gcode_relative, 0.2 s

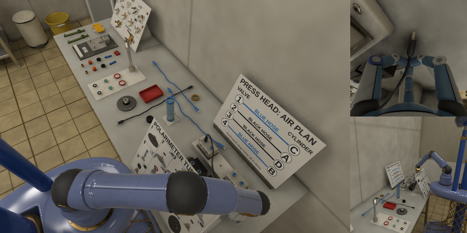R 496 -227 19, -9 22 -97, -85 -52 -4, 0, tips 0 -10 131, 7 5 131, -4 4 130. Base. Camera 201 -321 982, 30 51 -81, 86 -50 0

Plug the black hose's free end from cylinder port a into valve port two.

G91 G1 X0.1 Y-0.1 Z7.0 A0.0 B0.0 C0.0 S0.4
M100 (thumb) 0.0 -1.1 1.2
M100 (index) 1.1 1.1 1.2
M100 (middle) -1.0 0.0 1.1
